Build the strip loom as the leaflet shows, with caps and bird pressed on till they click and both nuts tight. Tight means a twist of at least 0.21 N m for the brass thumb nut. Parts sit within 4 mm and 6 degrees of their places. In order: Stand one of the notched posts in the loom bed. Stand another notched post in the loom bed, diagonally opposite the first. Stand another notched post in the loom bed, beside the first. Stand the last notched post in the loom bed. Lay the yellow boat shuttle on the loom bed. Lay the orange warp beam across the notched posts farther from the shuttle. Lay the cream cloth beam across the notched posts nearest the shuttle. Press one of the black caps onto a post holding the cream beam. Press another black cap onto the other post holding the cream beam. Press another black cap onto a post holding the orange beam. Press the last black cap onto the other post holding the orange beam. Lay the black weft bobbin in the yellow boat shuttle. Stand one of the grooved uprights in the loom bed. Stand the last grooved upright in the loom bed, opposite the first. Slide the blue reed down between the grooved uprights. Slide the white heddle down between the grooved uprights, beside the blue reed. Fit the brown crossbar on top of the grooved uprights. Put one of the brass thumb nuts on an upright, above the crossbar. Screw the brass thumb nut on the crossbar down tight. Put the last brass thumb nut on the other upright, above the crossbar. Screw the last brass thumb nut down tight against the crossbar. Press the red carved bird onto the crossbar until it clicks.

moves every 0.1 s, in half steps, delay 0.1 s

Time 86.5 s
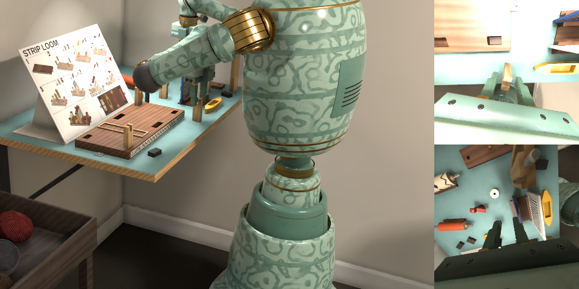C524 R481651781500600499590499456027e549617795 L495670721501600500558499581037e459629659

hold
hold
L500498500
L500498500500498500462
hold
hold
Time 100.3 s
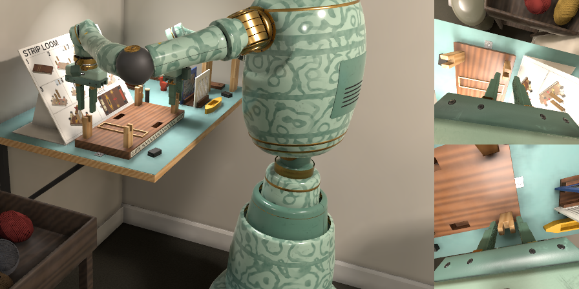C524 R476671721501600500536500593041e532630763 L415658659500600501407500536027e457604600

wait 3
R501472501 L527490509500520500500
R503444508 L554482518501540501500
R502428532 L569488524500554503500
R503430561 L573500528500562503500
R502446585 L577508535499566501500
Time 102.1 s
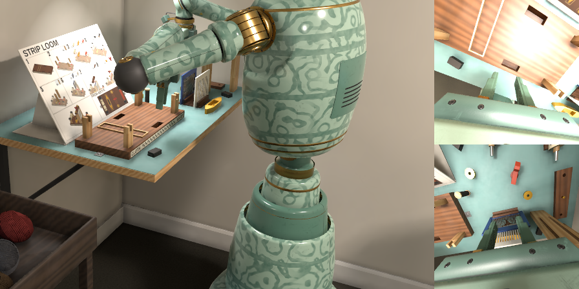C524 R478652778501600499536501593041e546617792 L468662690493600503520499598036e452616619

R503502561 L569512576496566504500e506536607
R502500532 L563510576497566506500e511530604
R502500510 L560512576496564504500e518528603
L557512582494566506500e527526603
L553510583494566506500e537524598
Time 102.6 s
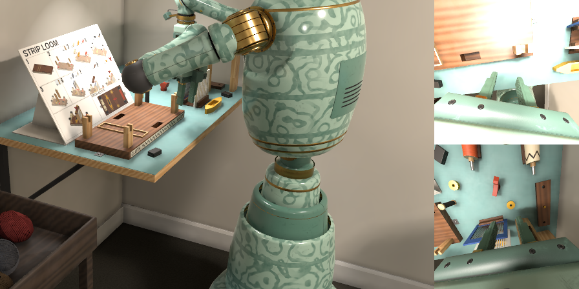C524 R479652792501600499536500593041e548617794 L486665710490599504572504569040e454626647

L550510586494564506500e544526594
L549512588494564506500e545516589
L545512592494566506500e546508588
L541510594494564506500
L539510595494564506500
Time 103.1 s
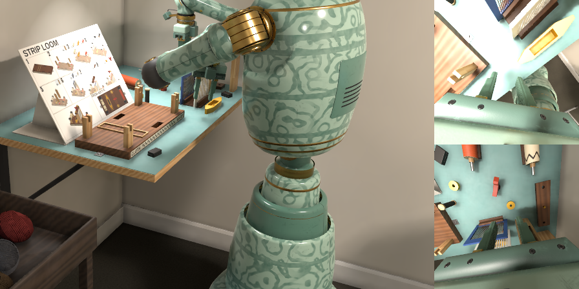C524 R479652792501600499536500593041e548616794 L499668733487599504598512516040e465630673

L535510594494562506500
L526508577496550504500e566516552
L518506556497534503500e550512534
L508504529499518501500
L502502510501506501500
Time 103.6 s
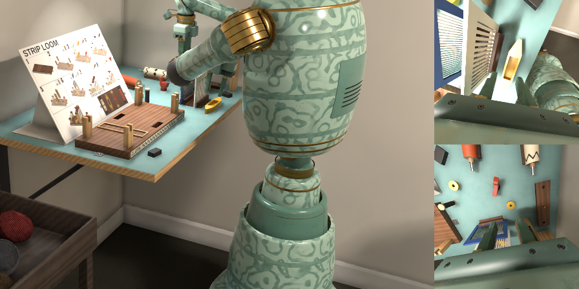C524 R479652792501600499536500593041e548616794 L508671755485599505593516467040e482633689

hold
hold
hold
hold
L499500499
L497500500
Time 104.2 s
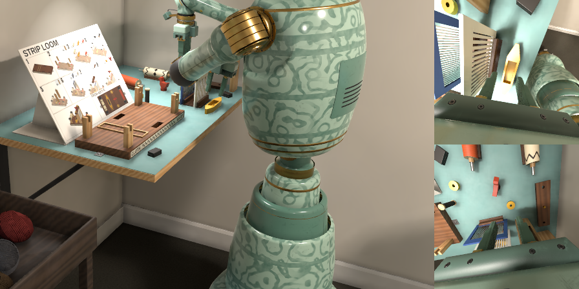C524 R479652792501600499536500593041e548617794 L508671756485599506592516465040e483633690

hold
hold
hold
L504520496
L506542494499500499500
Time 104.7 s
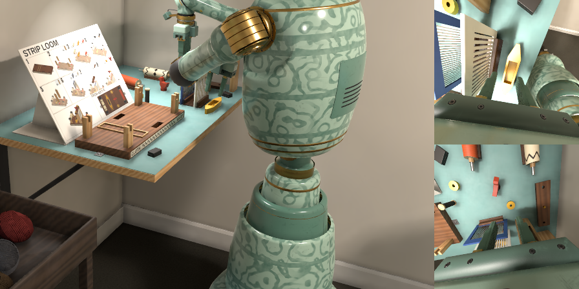C524 R479652792501600499536500593041e548617794 L508671756485599506592516465040e483633690

L504550496
L501544499
L501530499
L501516499
hold
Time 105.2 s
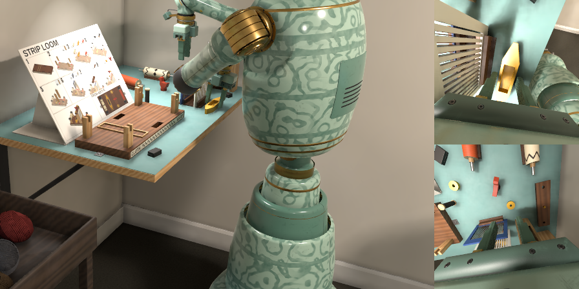C524 R479652792501600499536500593041e548617794 L508682755486599506592515465040e486638687

hold
hold
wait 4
L501498499501500499460
hold
L501500499500500500500
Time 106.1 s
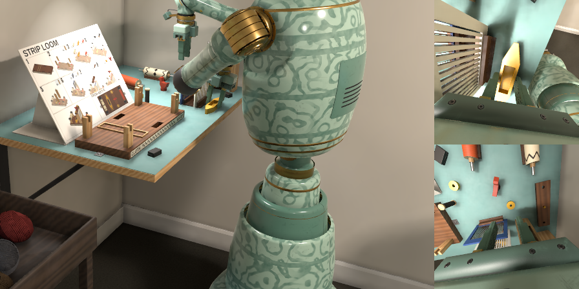C524 R479652792501600499536500593041e548617794 L508682755486599506592515465032e486639687

hold
hold
hold
L497468497
L493432493500498500500
L485406483501492499500
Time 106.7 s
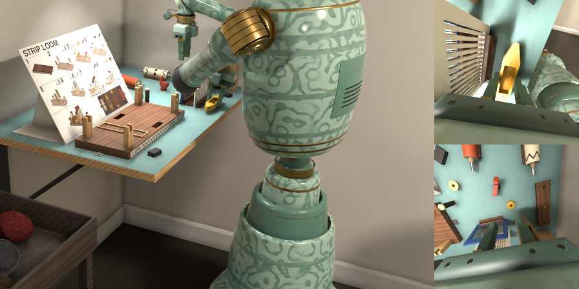C524 R479652792501600499536500593041e548617794 L508678755486599506592515465031e485638687

L477396472501484499500e428416506
L469392463500480497500
L465398456500478497500
L458410449501472496500
L450428439503466494500e432430452
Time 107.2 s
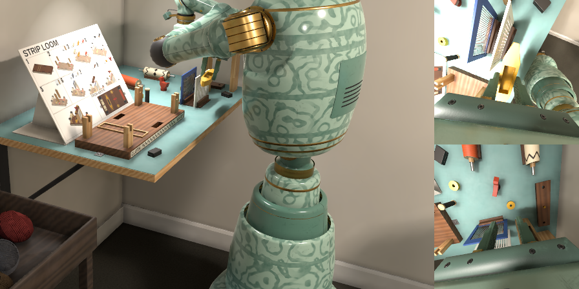C524 R479652792501600499536500593041e548616794 L501652747487599506597514480031e468618687

L440468427501460493500e439466428
L431502416501454493500e444494405
L425520410501452493500e453508392
L427524409501452493500e463514385
L427524409501450493500e473514383
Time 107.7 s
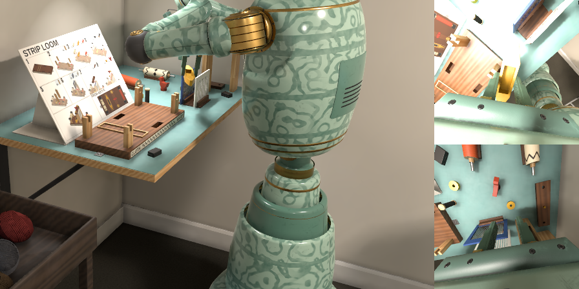C524 R479652792501600499536500593041e547617794 L484649727491600505598508518031e453610667

L428524413500450494500e483512384
L427528411500452494500e491512384
L430530411501452496500e501510385
L430532411501452496500e510508388
L430530414500454494500e516502396
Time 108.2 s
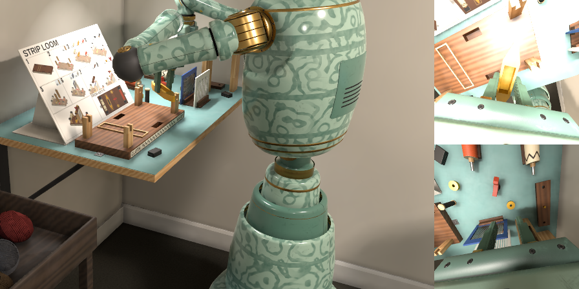C524 R479652792501600499536500593041e548617794 L464656704495600503581502559031e449614636

L430532414498454496500e520498403
L430532414498454496500e523494412
L431532416498454496500
L434536418498454496500
L449542435498464496500
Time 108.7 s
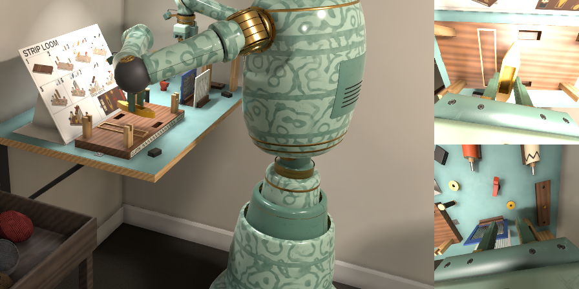C524 R479652792501600499536500593041e548617794 L445665682500600501549499587031e454613611

L466544457499478499500
L484528479499490501500
L496510493500496500500
hold
L503498500500500500500
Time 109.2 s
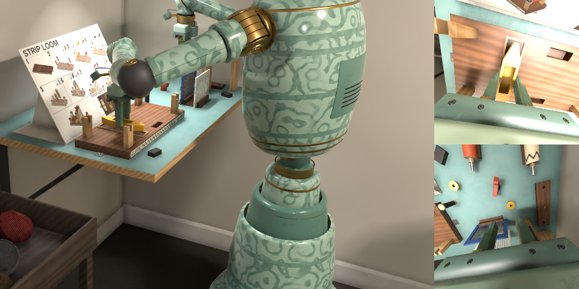C524 R479652792501600499536500593041e547617794 L439672674501600501535499594031e457613603

hold
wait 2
L499500501
L500504503
L500504503500500503500
L500506503
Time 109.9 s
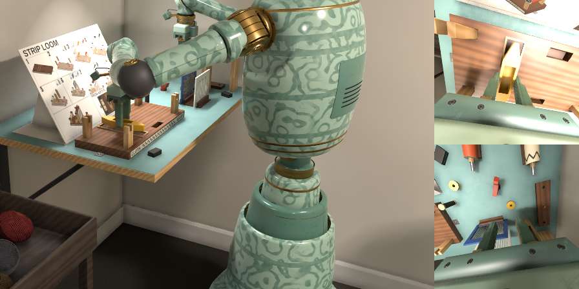C524 R479652792501600499536500593041e547617794 L439673674501600501536499593031e457613604

L501506501
L500508500
L500508500
L501510501
L503508500
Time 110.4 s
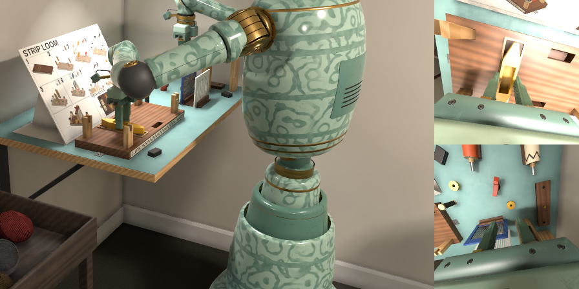C524 R479652792501600499536500593041e547617794 L439675674500600501536500593031e458614604

L501508499
L500504500
hold
hold
L500500500
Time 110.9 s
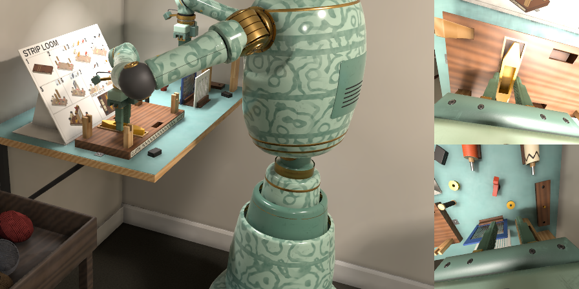C524 R479652792501600499536500593041e547617794 L439676675499600500535500594031e458615604

hold
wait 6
L500498500500500500512
hold
hold
hold
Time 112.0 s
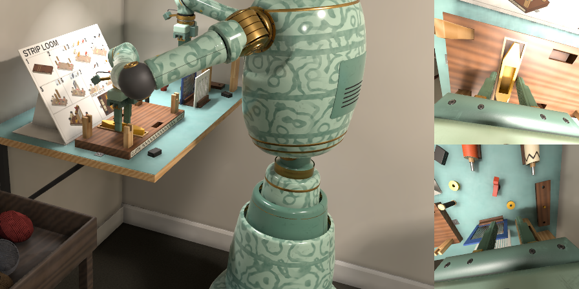C524 R479652792501600499536500593041e547617794 L439676675499600501535500593043e458615604

L501478499
L501454499
L500432500
L500426500501500499500
L501432499
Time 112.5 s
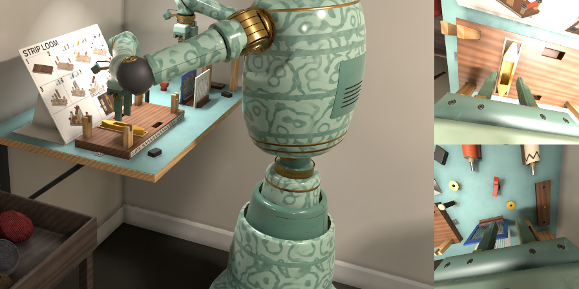C524 R479652792501600499536500593041e547617794 L439666675499600501536499593043e457611604

L501448499
L501470499
hold
hold
L500500500
hold
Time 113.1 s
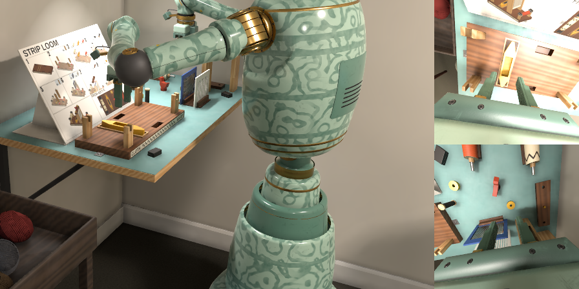C524 R479652792501600499536500593041e547617794 L439657674500600501536499593043e455606603

hold
B500500502
B500500508
B500500518
B500500528
B500500538
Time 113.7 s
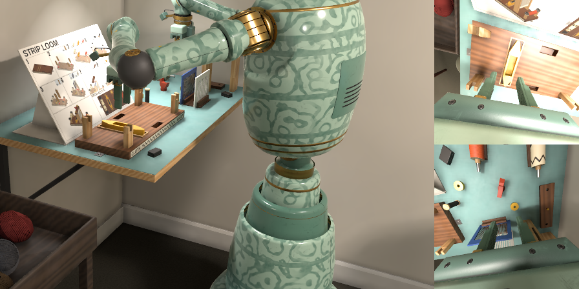C524 R475652789501600499533500594041e545617794 L439657670500600501532499595043e457606600

B500500546
B501499554
B501499561
B500500568
B500500574
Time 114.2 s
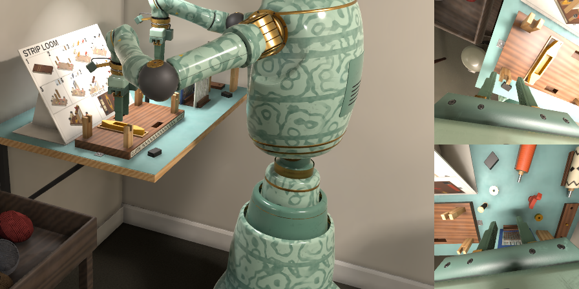C524 R455653768501600500514500599041e524617787 L443657645500600501514499599043e472606581

B500500578
B501499581
B501499584
B501500585
B500500583
